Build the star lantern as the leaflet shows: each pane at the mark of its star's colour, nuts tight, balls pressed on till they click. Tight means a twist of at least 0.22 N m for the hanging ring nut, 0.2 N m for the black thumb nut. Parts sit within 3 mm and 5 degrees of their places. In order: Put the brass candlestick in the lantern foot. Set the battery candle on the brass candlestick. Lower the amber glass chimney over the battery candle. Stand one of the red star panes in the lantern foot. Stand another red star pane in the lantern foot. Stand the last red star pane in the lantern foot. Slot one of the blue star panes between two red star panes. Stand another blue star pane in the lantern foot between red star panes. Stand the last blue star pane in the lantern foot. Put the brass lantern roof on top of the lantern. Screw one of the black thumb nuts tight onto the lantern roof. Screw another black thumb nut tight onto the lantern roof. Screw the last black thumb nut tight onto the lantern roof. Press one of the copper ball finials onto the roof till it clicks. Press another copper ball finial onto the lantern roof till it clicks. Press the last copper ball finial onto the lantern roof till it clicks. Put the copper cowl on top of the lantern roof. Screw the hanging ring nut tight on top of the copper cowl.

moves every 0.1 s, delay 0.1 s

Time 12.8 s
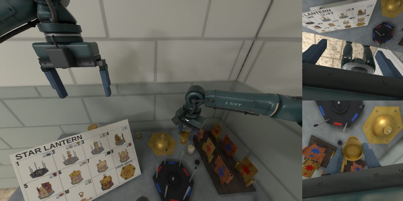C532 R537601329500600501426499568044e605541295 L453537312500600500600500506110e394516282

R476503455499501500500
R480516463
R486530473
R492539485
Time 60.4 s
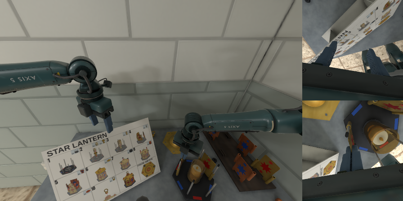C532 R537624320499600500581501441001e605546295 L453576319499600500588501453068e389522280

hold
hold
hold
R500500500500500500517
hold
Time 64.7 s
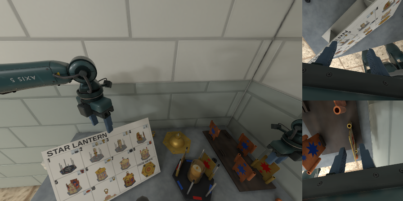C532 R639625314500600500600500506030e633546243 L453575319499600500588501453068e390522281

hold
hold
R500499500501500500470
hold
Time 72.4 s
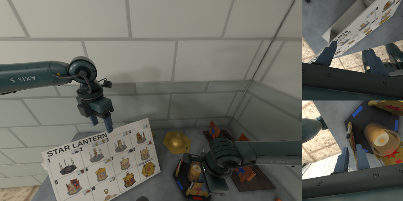C532 R550624293500600501511499599018e621553276 L453576319499600500588501453068e389522280

R516466506500511500503
R529474510499520500500
R541486514499529500500
R547495516499534500500
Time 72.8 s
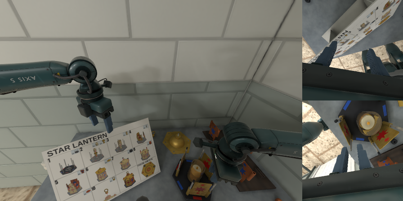C532 R559611296499600501533500594021e626547268 L453576319499600500588501453068e390522281

R549499517500535500504
R549501517500535499500
R549502517499535499500
R549501517499535499500
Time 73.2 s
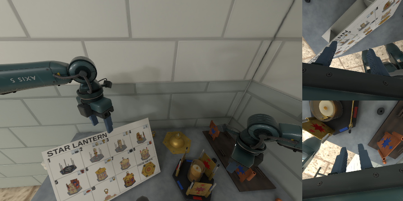C532 R580611303499600500576500565025e632546250 L453576319499600500588501453068e389522281

R549501517500534499505
R547501516500533500500
R542502515500529500500
R527508509500519499500
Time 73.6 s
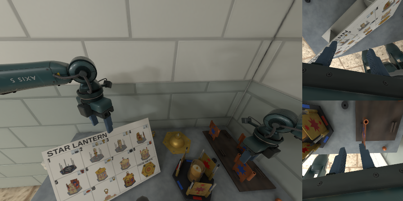C532 R601611310499600500598501520030e633545243 L453576319499600500588501453068e389522281

R512512504500509499500
R503509501
hold
hold
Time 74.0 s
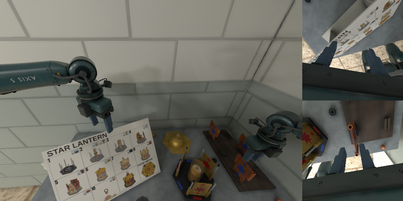C532 R606615312499600500600501507030e633546243 L453576319499600500588501453068e390522280

R500500500
R501502501
R503509501501501500500
R504517501
R504522501
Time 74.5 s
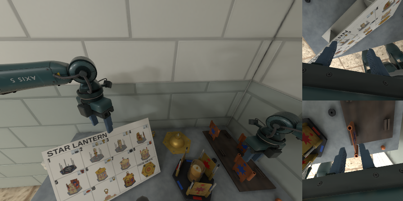C532 R607616312499600500600501506030e633546243 L453576319499600500588501453068e390522281

R502523500
R501521500
R500517500
R500509500
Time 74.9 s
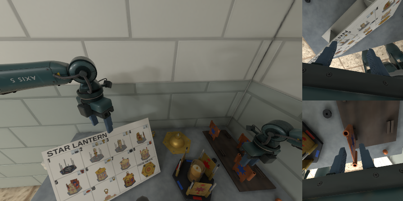C532 R608626312499600500600501506030e633547245 L453576319499600500588501453068e390522281

hold
R500500500
R500500500501501500470
hold
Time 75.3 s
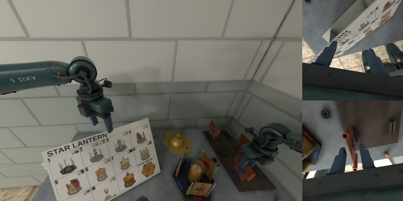C532 R608628312499600501600501506030e633547246 L453576319499600500588501453068e390522281

R500500500500500500500
hold
hold
hold
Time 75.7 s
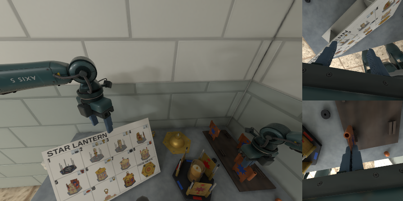C532 R608628312500600501600500506002e633547246 L453576319499600500588501453068e390522281

hold
hold
R499489500
R499477500
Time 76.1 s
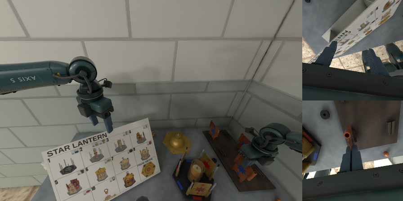C532 R608628312500600501600500505001e633547246 L453576319499600500588501453068e389522281

R499464500500499500500
R497457499500497500500
R491454499500492500500
R482455497500486500500
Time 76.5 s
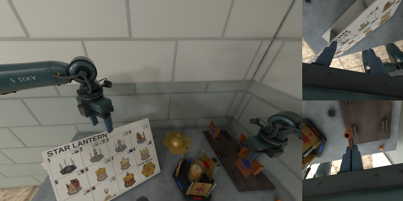C532 R607612312500600501600500509001e633545242 L453576319499600500588501453068e389522281

R470462494500477500500
R460469493500470500500
R454476497500465500500
R451481502499462500500
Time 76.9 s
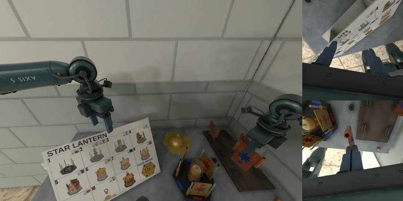C532 R593596310500600502589500545001e633545244 L453576319499600500588501453068e389522281

R451483510499463500500
R452483517500465500500e485496549 Le500500500
R455484524500467501500e480493551
R457485527500468501500
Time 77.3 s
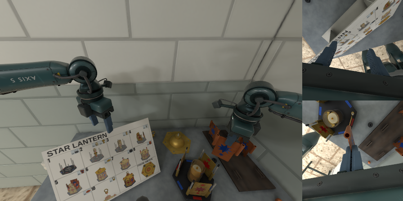C532 R572589315500600501552499585001e629544262 L453576319499600500588501453068e389522280

R459487528500470500500
R464491525500474500500
R477501517501484500500
R491512507501494500500
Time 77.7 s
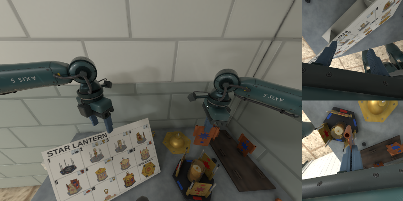C532 R555584326499600500513500599001e618542282 L453576319499600500588501453068e390522280

R499511501
R500504500500500501500
hold
hold
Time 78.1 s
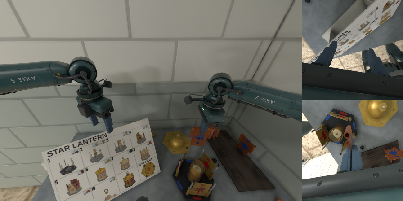C532 R554588327499600500511500599001e616544284 L453576319499600500588501453068e389522281

R500508499
R499519498
R499529498500501499500
R499533499
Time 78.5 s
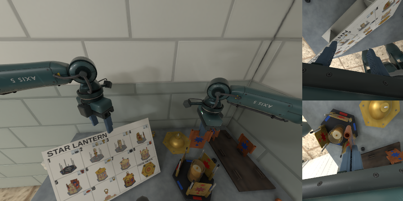C532 R554594327499600501511500599001e616545284 L453576319499600500588501453068e389522281

R499528500500500500500
R500520500
R500510500
hold
